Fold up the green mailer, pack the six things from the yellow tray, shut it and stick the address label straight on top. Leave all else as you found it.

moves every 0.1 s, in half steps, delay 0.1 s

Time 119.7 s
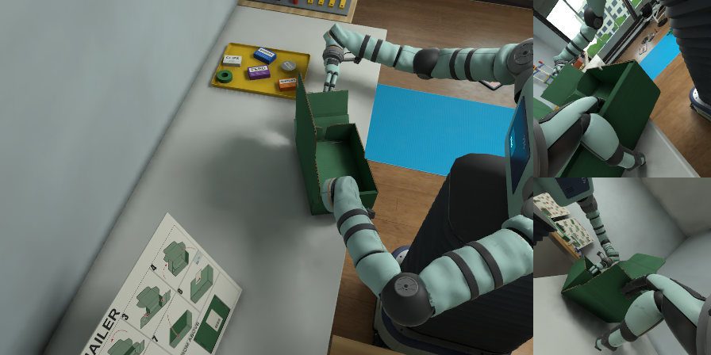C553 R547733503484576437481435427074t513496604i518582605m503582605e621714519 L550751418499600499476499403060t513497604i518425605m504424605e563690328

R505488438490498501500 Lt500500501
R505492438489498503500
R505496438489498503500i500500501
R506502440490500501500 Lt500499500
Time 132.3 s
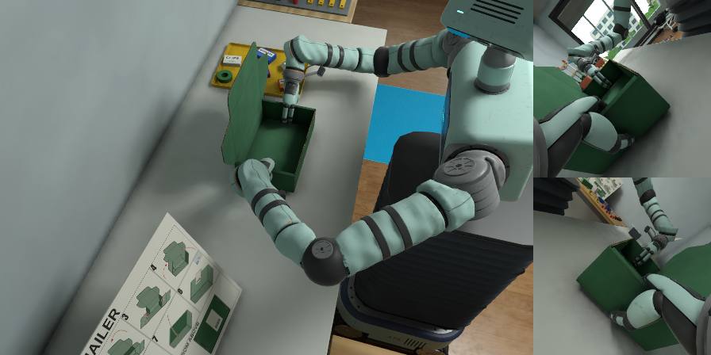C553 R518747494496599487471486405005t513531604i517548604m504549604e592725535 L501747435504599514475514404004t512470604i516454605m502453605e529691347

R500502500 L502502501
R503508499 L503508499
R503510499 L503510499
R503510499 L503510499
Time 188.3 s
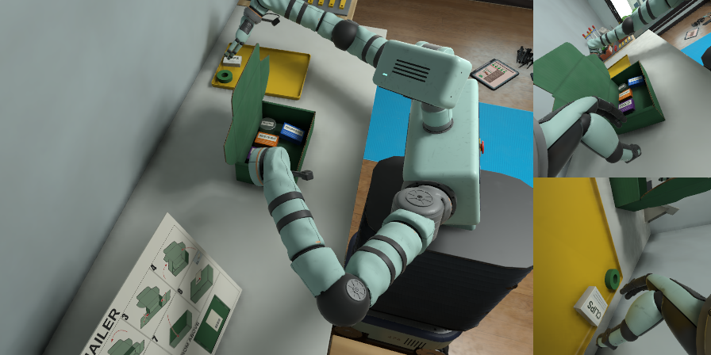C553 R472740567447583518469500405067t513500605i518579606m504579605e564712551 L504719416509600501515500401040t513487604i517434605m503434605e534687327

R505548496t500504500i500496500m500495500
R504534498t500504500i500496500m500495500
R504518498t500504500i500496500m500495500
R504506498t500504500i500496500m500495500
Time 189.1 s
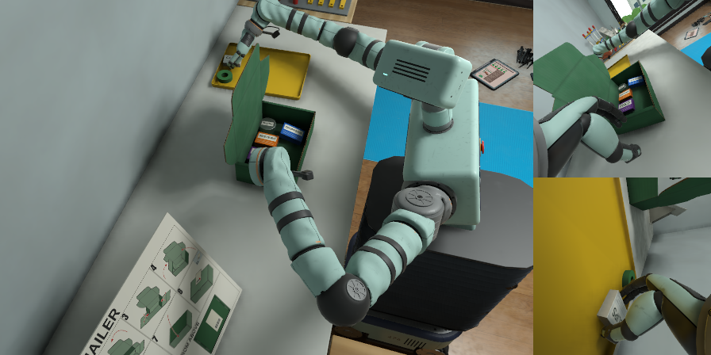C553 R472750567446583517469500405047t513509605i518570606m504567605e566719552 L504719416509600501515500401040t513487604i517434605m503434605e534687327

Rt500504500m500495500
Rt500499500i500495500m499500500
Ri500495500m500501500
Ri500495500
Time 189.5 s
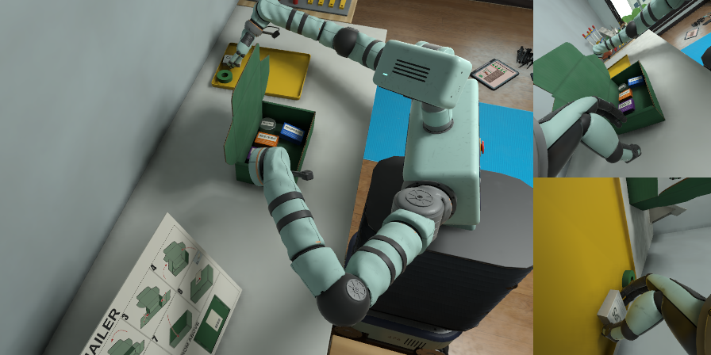C553 R472750566446583517469500405044t513510605i517567606m503565605e566719552 L504719416509600501515500401040t513487604i517434605m503434605e534687327

Ri500494500
R503488499i500494500
R503476499i500494500
R504458498t500504500i500498500m500499500
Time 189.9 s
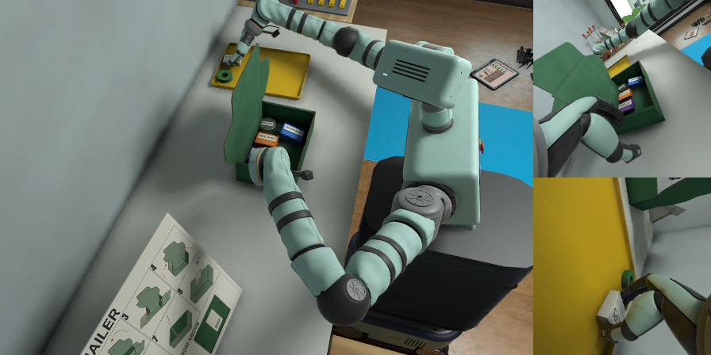C553 R472749567447583517470500405042t513508605i517561606m504566605e565719552 L504719416509600501515500401040t513487604i517434605m503434605e534687327

R505446496t500513499i500494498m500496499
R505440496t501520497i500490497m500494498
R504440498t501521496i500487496m500494498
R503454499t502520496i500485496m500493498
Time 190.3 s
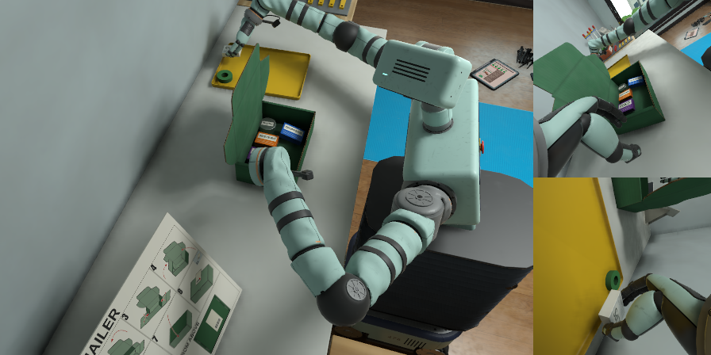C553 R472738566446583517469500405038t513512604i518561605m504563605e565714552 L504719416509600501515500401040t513487604i517434605m503434605e534687327

R503470499m500493499
R504484498
hold
hold
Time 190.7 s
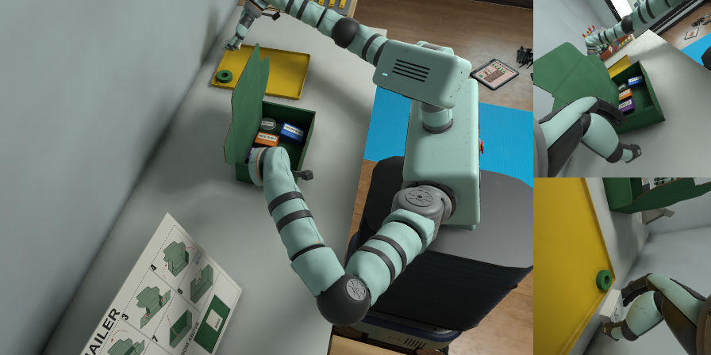C553 R472733567446583517470500405037t513512604i518560605m504563605e564710551 L504719416509600501515500401040t513487604i517434605m503434605e534687327

R522494483e527508521
R542490462498500499500e557518541
R562490444498500496500
R573490434
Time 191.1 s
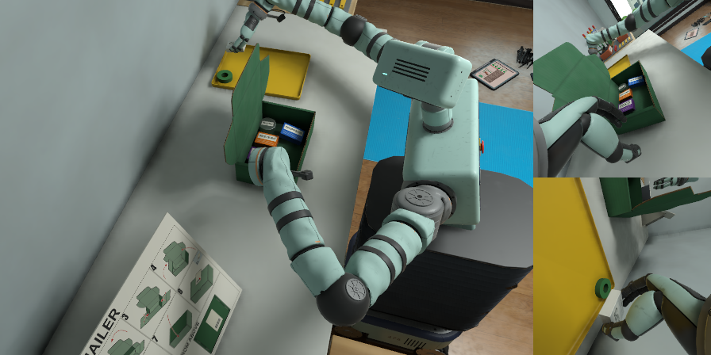C553 R477732561447583518469500405037t513512604i518560605m504563605e571712556 L504719416509600501515500401040t513487604i517434605m503434605e534687327

R578488426498500496500
R579488424
R579488424496500495500
R579488424
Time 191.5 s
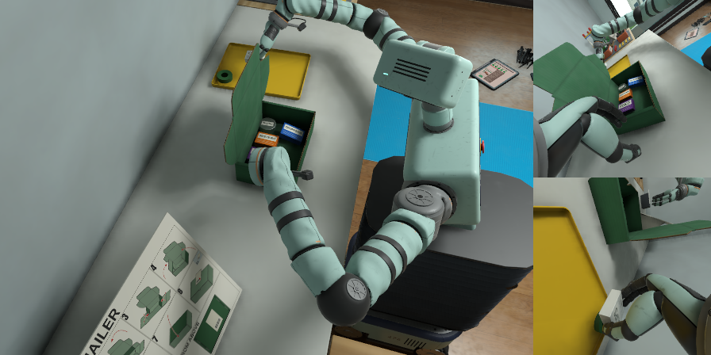C553 R494730546449584518468501405037t513512604i518560605m504563605e589713566 L504719416509600501515500401040t513487604i517434605m503434605e534687327

R579488424496498495500
R579486424496498495500e550464509
R574488421497500493500
R566488414
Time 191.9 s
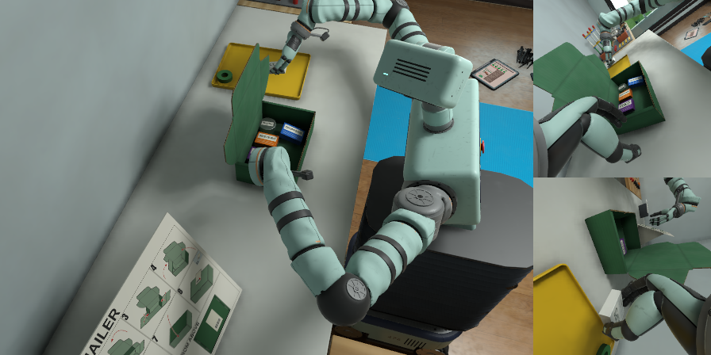C553 R513727527452586517467501406037t513512604i518560605m504563605e605703569 L504719416509600501515500401040t513487604i517434605m503434605e534687327

R553490406496498495500
R538492399497500493500
R519494395497500493500
R504494393496500495500
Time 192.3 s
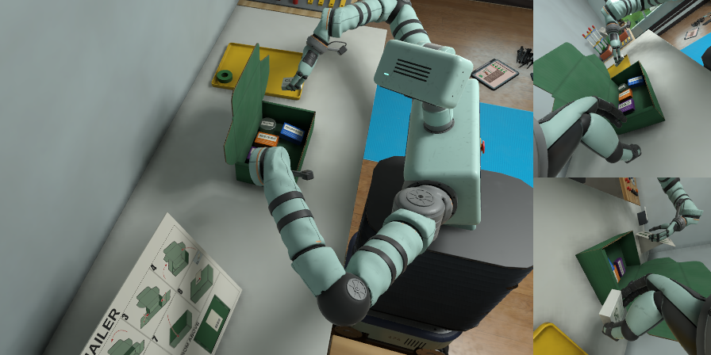C553 R521726508455588517467501406037t513512604i518560605m504563605e603702569 L504719416509600501515500401040t513487604i517434605m503434605e534687327

R493496393496500495500
R488496392499500495500
R485496393499500495500
R484500395496500495500
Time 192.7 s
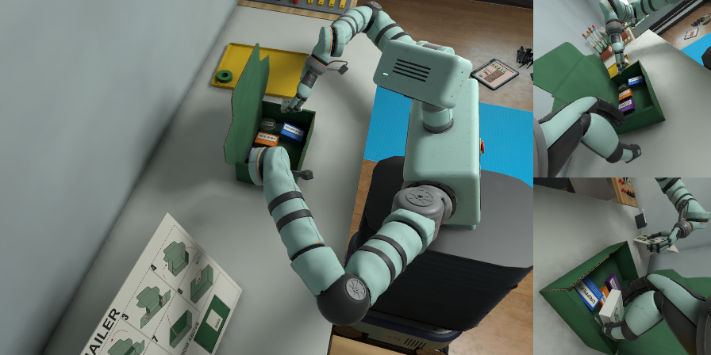C553 R518726482460590516466501406037t513512604i518560605m504563605e575704559 L504719416509600501515500401040t513487604i517434605m503434605e534687327

R487512406
R491526422497500498500
R495548455
R499568486
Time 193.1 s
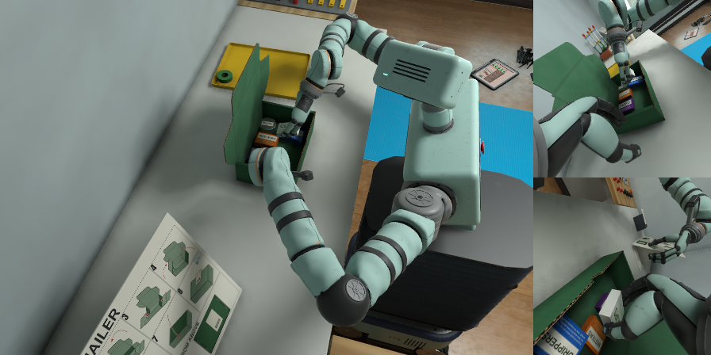C553 R516731466462591515466501406037t513512604i518560605m504563605e562706550 L504719416509600501515500401040t513487604i517434605m503434605e534687327

R502570501
R502562504
R503548502
R503536499
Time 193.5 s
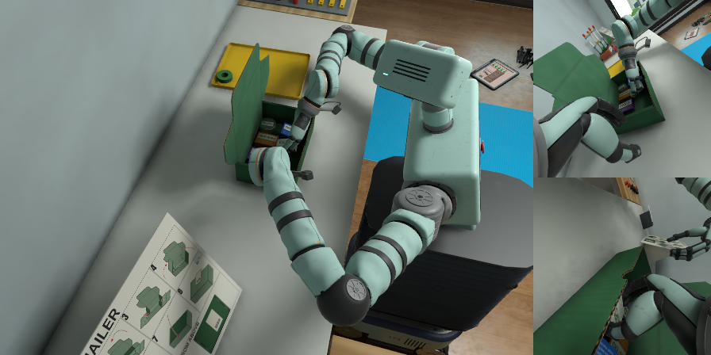C553 R515746465462591514466500406037t513512604i518560605m504563605e562716549 L504719416509600501515500401040t513487604i517434605m503434605e534687327

R503518499t503520496i498485496
hold
hold
hold
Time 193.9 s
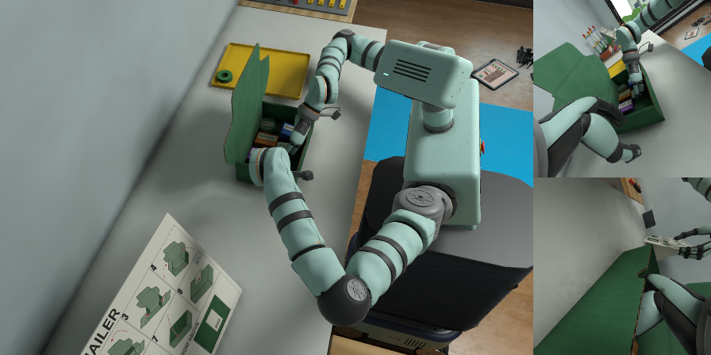C553 R516749465461591514466500406037t514512604i517560605m503562605e563720549 L504719416509600501515500401040t513487604i517434605m503434605e534687327

Rt501510499i500493499m500497499
Rt499500500i501500500m501500500
Rt500499500i500501500m500501500
Rt500498500i500501500m500502500
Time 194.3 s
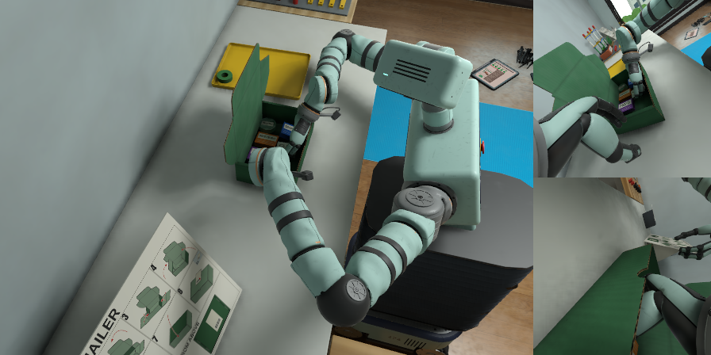C553 R516750465461591514466500406039t514510604i517562606m504563605e563720549 L504719416509600501515500401040t513487604i517434605m503434605e534687327

R502498501t500498500i500502500m500502500
Rt500498500i500502500m500503500
Rt500495500i500509500m500506500
Rt499496500m500506500
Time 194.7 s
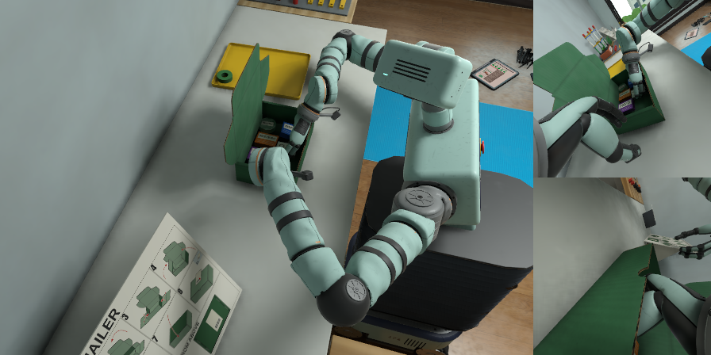C553 R515750465462591514466500406044t513508604i517564606m504566605e563720549 L504719416509600501515500401040t513487604i517434605m503434605e534687327

Rt499498500i501506500
hold
R502488501t500501500
R502474501t500502500
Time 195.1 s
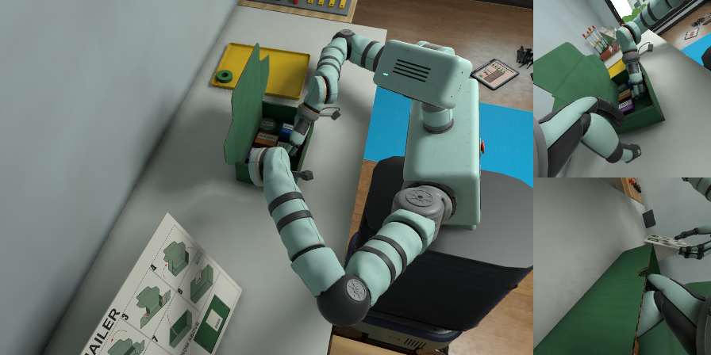C553 R515749465461591514466500406053t513505604i518571606m504571605e563720549 L504719416509600501515500401040t513487604i517434605m503434605e534687327

R502460501
R502444501
R503432499
R503426499
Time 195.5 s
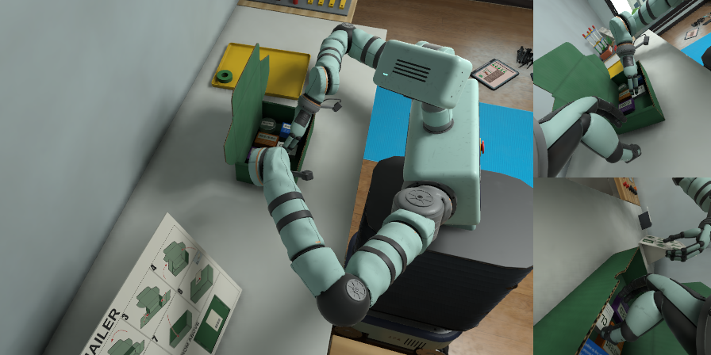C553 R515740465461591514466500406052t513507604i518571606m504571605e562714549 L504719416509600501515500401040t513487604i517434605m503434605e534687327

R502432501
R502446501
R502466501
R503484499
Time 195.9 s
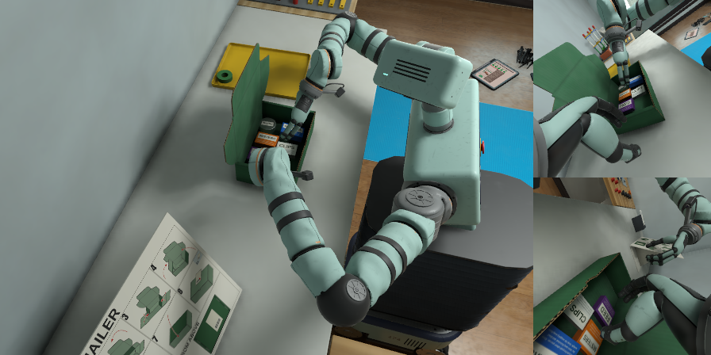C553 R515727465462591514466500406051t513507604i518571606m504571605e561703549 L504719416509600501515500401040t513487604i517434605m503434605e534687327

hold
hold
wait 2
R502498504
R501498505
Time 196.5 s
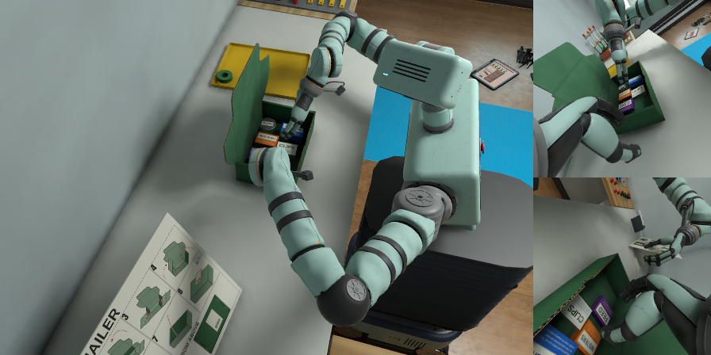C553 R515726465461591514466500406051t513507604i518571606m504571605e561703549 L504719416509600501515500401040t513487604i517434605m503434605e534687327

R501498503
hold
hold
R512496523497506501500t500503500i500498500m500497500
R519496549495512501500t500509500i500493500m500492500
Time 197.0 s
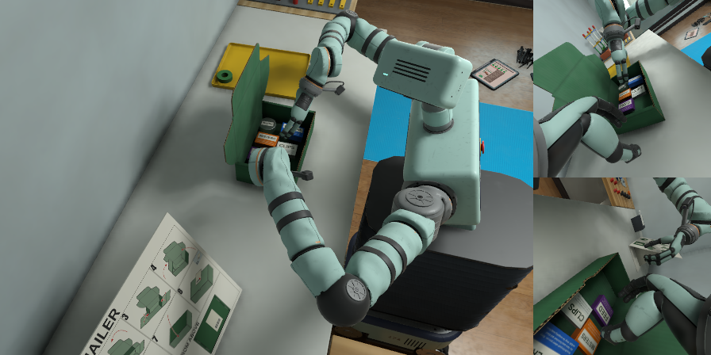C553 R515727466462591514466500406051t513507604i518571606m504571605e561703549 L504719416509600501515500401040t513487604i517434605m503434605e534687327

R528496573490518501500t500512500i500489500m500488500e572512555
R532496590486524503500t500511500i500489500m500489500
R534496598486526503500t500504500i500497500m500499500
R536496599487526502500t500499500i500497500m500499500
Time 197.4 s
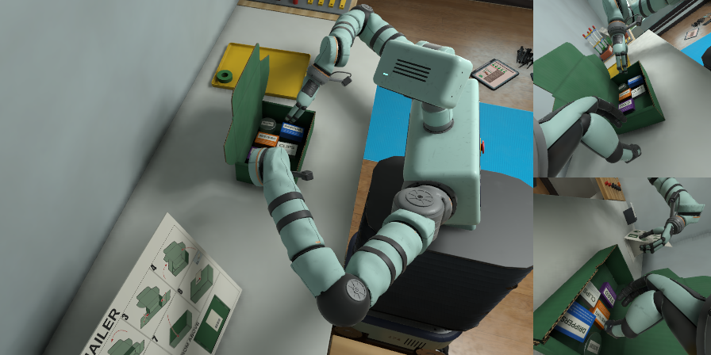C553 R520726481462592512454492412031t513517604i518562606m504561605e577704560 L504719416509600501515500401040t513487604i517434605m503434605e534687327

R532498601487528502500t500499500
R523498601486528503500t500506499i500493499m500496500
R504498601486528503500t500502500i500498500m500498500
R480500598486528503500t500504499i500497499
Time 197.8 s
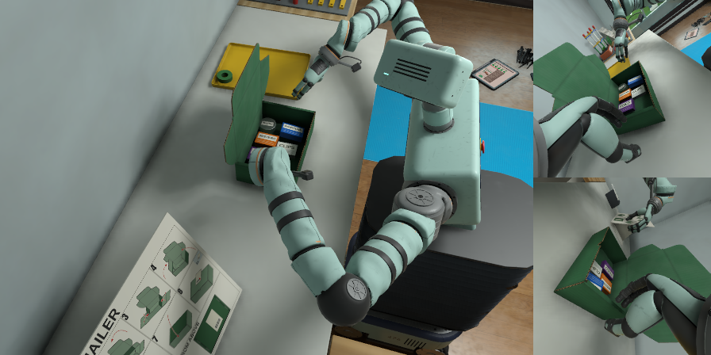C553 R526726503462592510437482424028t513518604i518558606m504560605e608697569 L504719416509600501515500401040t513487604i517434605m503434605e534687327

R453500586487526502500t500500501i500502500
R430502572489522503500
R417504560491520504500
R412504549492518502500
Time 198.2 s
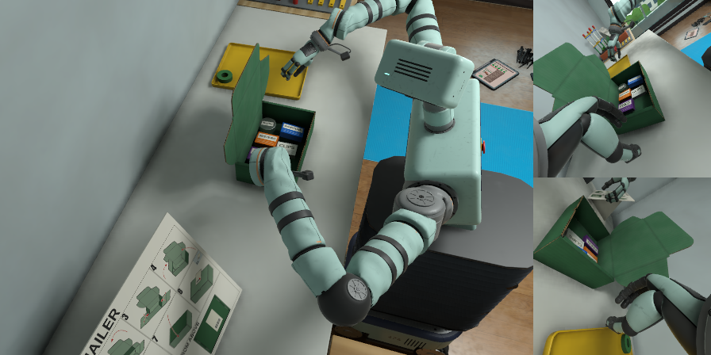C553 R517727521462592508425474440024t513521605i518557605m504558605e614694569 L504719416509600501515500401040t513487604i517434605m503434605e534687327

R410502544492518502500
R410502541493516503500t500500499
R407502542495516504500
R405502541492518505500
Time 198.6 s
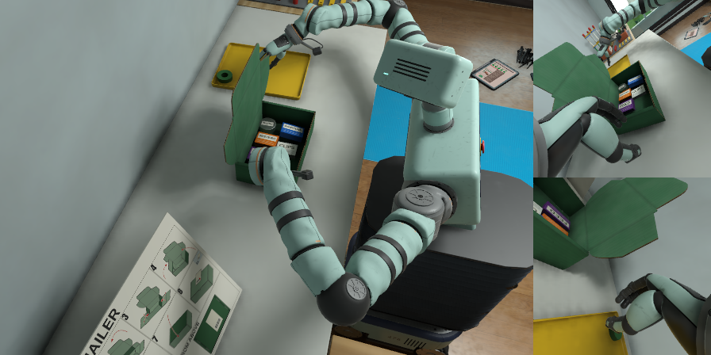C553 R497728533462592506418469452025t513521605i518558605m504558605e599707569 L504719416509600501515500401040t513487604i517434605m503434605e534687327

R407504542492518505500
R408504540493516503500
R413508536493516503500
R423514531495514504500
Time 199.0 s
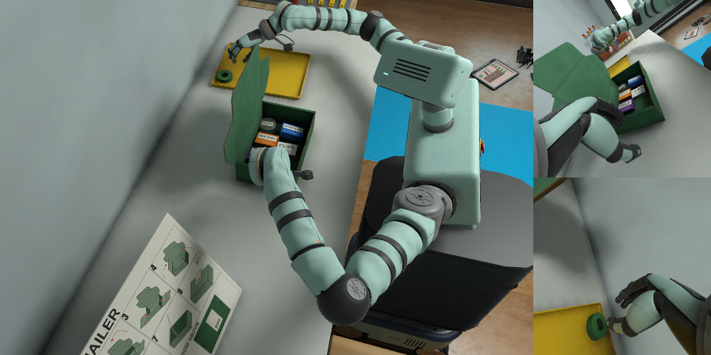C553 R476730543461592505413465465025t513521604i518558605m504558605e583714563 L504719416509600501515500401040t513487604i517434605m503434605e534687327

R452524518498508503500
R480530502
R495520497
hold
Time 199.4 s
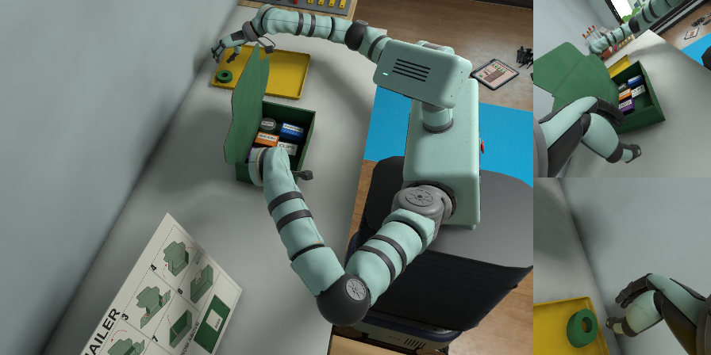C553 R465736548461592505411463471025t513521604i518558605m504558605e574718558 L504719416509600501515500401040t513487604i517434605m503434605e534687327

R502498497
hold
hold
hold
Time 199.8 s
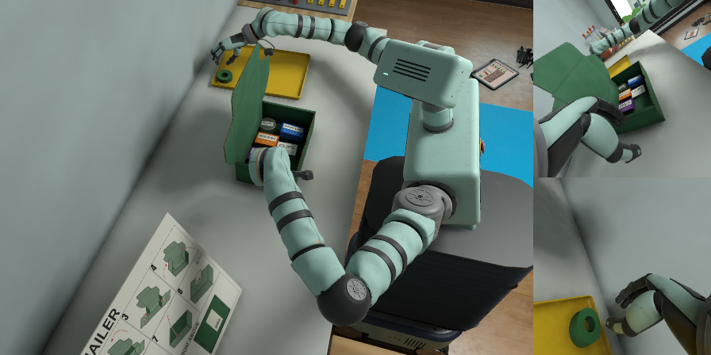C553 R464737548460592505412463471025t513521604i518558605m504558605e574719558 L504719416509600501515500401040t513487604i517434605m503434605e534687327

R502496497
hold
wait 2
R498510496498500508500
R492526493496498514500
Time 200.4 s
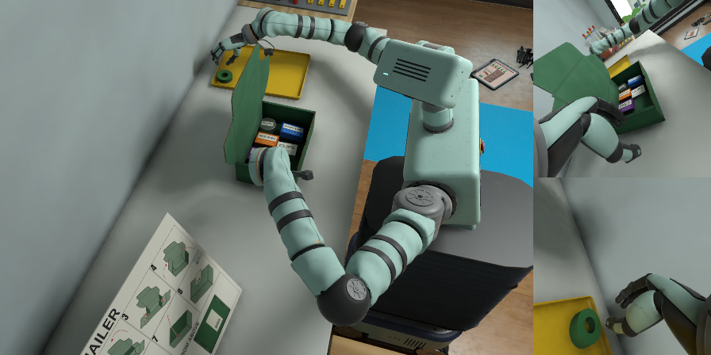C553 R464737547460592505412463471025t513521604i518558605m504558605e574719558 L504719416509600501515500401040t513487604i517434605m503434605e534687327

R491532492496498514500
R493528496498500511500
R498524496499500506500e498516496
R502520497
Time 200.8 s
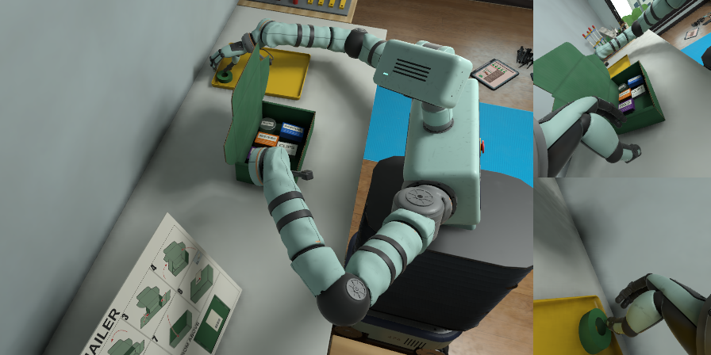C553 R462743546452588503416455471025t513521604i518558605m504558605e575725557 L504719416509600501515500401040t513487604i517434605m503434605e534687327

R503516499
R501512498
R501506498
R503500499
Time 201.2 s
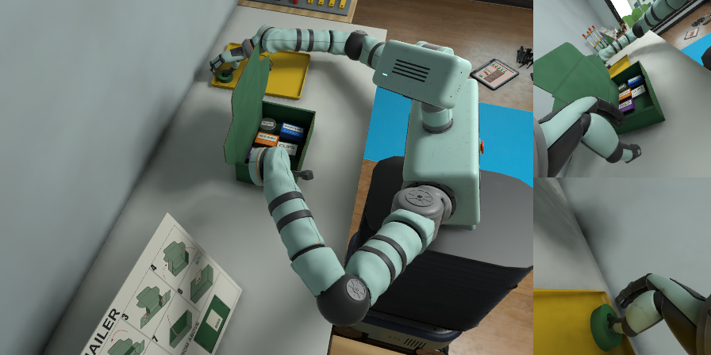C553 R461748546451587502416454472025t513521604i518558605m504558605e575727557 L504719416509600501515500401040t513487604i517434605m503434605e534687327

hold
R503500499t500499501
R504500500
R508502502
R512502507t501498501
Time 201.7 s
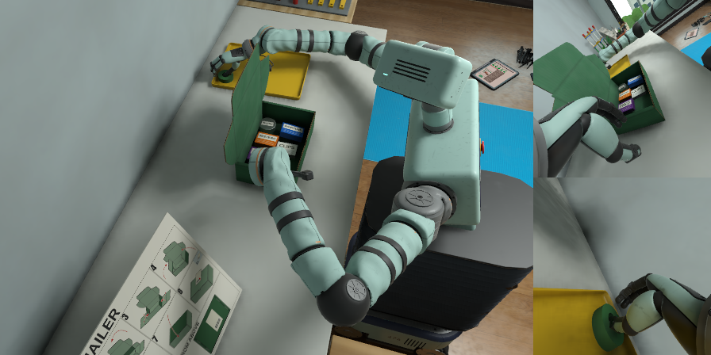C553 R462748546451587502416454472023t512523604i518558605m504558605e576727557 L504719416509600501515500401040t513487604i517434605m503434605e534687327

R519502511502500497500
R522502513502500492500t501495500
R523502516503502483500t501495500
R521502515506504475500t501494500
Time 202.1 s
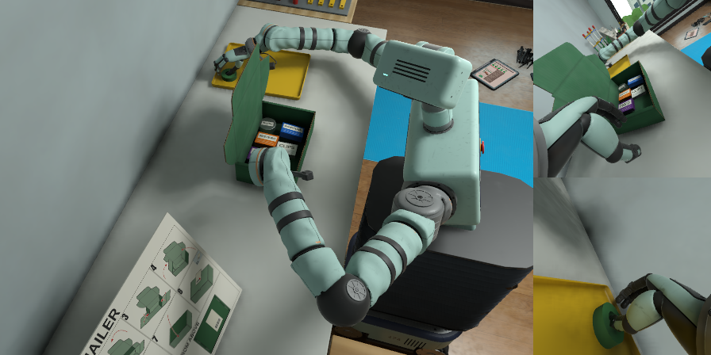C553 R465748548455589504414458471022t513523604i518558605m504558605e578726559 L504719416509600501515500401040t513487604i517434605m503434605e534687327

R516502512506506471500
R514502511508506467500
R510502506508506467500
R507502504509506470500t500496501
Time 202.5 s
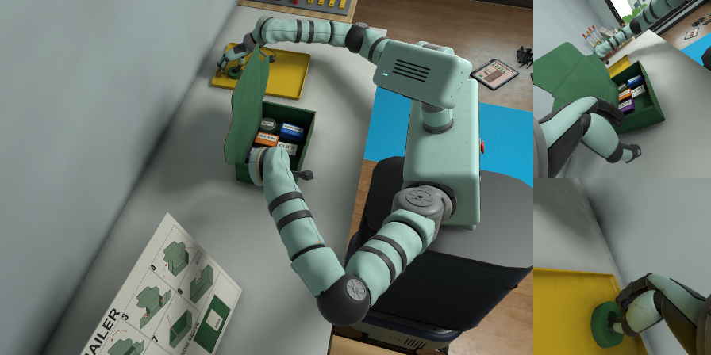C553 R469750551477597510406480473025t513521604i518558605m504558605e575720558 L504719416509600501515500401040t513487604i517434605m503434605e534687327

R502500501508504472500
R497500498506504478500
R493498496503502488500
R495498497t500499500
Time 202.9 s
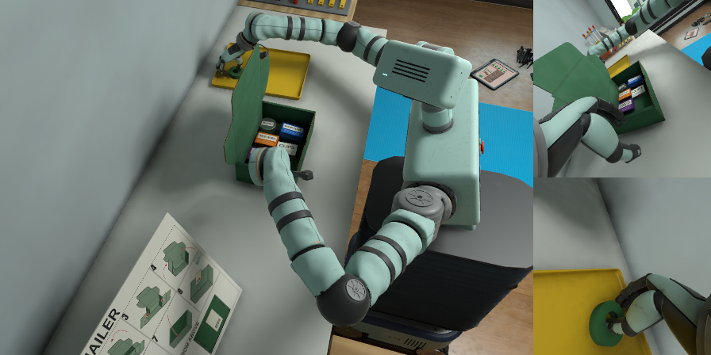C553 R469750551496599515403500476028t513517605i518557605m504558605e566715553 L504719416509600501515500401040t513487604i517434605m503434605e534687327

R498498496t500502500
Rt500503499
hold
hold
Rt500505500i500497500m500495500
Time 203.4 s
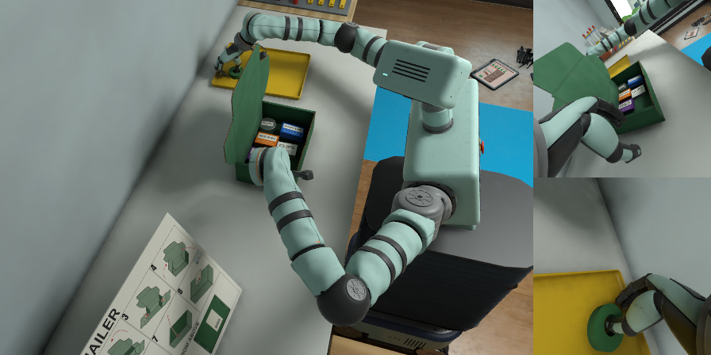C553 R469750551496599515403500476025t513520604i518557605m504558605e565715552 L504719416509600501515500401040t513487604i517434605m503434605e534687327

Rt500504500i500496500
Rm500495500
Rt500504500i500496500m500495500
Ri500496500m500495500
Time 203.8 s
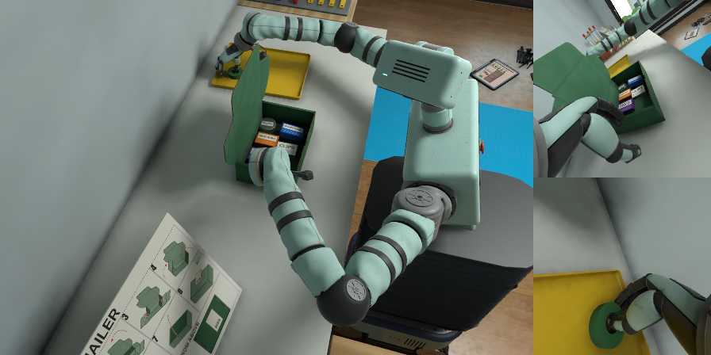C553 R468750551496599515403500476017t513524604i518554605m504554605e565715552 L504719416509600501515500401040t513487604i517434605m503434605e534687327

Rt499504500i500496500m500495500
Rt499504500i500495500m500495500
Rt500504500i500495500m500495500
Rt500499500i500495500m500500499
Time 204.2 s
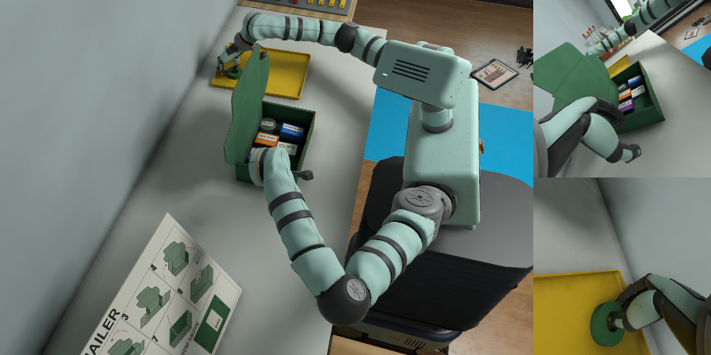C553 R468750551496599515403500476010t513527605i518550605m504549606e565715552 L504719416509600501515500401040t513487604i517434605m503434605e534687327

Rt500505499i500498499m500498499
Rt501513496i500494497m500496498
Rt502520492i499491495m500494497
Rt502520492i499489495m500494497
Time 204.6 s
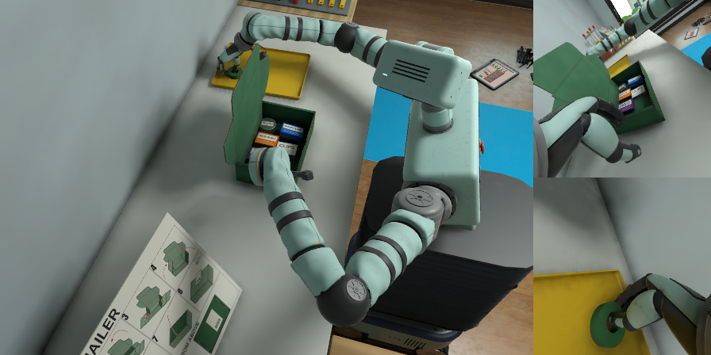C553 R468750551496599515403500476008t513528605i518548605m504548605e565715552 L504719416509600501515500401040t513487604i517434605m503434605e534687327

Rt502519493m500493497
hold
hold
Ri499488496
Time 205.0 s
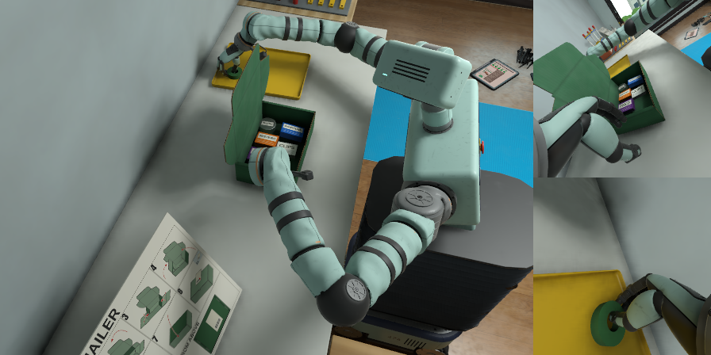C553 R468750551496599515403500476006t513529604i517549605m503547605e565715552 L504719416509600501515500401040t513487604i517434605m503434605e534687327

hold
hold
hold
R502492501
